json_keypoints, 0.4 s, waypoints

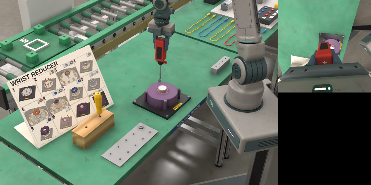R 330 -323 252, 0 1 -100, -75 66 0, 42. Base. Camera 811 1182 1152, -20 -78 -59, -97 25 0
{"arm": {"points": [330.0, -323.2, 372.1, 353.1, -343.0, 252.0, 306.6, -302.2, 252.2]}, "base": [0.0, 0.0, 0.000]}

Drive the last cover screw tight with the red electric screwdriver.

{"arm": {"points": [330.1, -323.1, 378.5, 349.6, -339.7, 258.5, 310.6, -305.6, 258.6]}}
